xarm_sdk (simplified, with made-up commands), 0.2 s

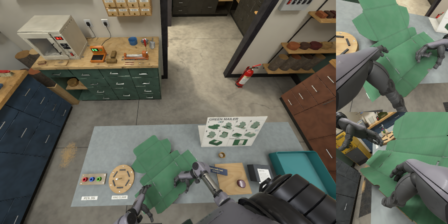R 82 -57 30, -61 57 -55, 77 58 -24, 63, tips 16 6 124, 24 84 125, 5 83 125, -11 40 66, -27 38 59. L 109 137 98, -47 -52 -71, -88 22 43, 96, tips 15 37 107, 29 -132 104, 5 -133 105, -19 -134 100, -45 -125 82. Base. Camera 217 -29 973, 41 -21 -89, -46 -89 0
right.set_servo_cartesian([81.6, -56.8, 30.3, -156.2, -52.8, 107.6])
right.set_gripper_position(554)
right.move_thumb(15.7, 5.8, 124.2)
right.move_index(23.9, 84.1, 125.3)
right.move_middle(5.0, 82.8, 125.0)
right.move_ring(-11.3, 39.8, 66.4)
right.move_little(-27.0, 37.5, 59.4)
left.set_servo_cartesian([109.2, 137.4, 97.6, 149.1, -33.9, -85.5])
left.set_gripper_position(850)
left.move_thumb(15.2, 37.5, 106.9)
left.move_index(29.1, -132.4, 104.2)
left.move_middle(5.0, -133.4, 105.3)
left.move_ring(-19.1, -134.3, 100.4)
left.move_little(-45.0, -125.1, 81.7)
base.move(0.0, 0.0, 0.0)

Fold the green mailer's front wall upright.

right.set_servo_cartesian([70.4, -60.8, 21.7, -151.8, -51.7, 104.8])
right.set_gripper_position(418)
right.move_thumb(13.8, 11.9, 124.3)
right.move_index(24.3, 84.2, 125.3)
right.move_middle(5.0, 74.4, 125.5)
right.move_ring(-11.5, 39.7, 66.5)
right.move_little(-27.3, 37.4, 59.5)
left.set_servo_cartesian([151.2, 168.3, 107.1, 144.8, -34.0, -84.5])
left.move_thumb(15.6, 36.9, 107.2)
left.move_index(28.9, -132.5, 104.1)
left.move_middle(5.0, -133.5, 105.3)
left.move_ring(-18.7, -132.8, 101.5)
left.move_little(-45.1, -125.4, 81.6)
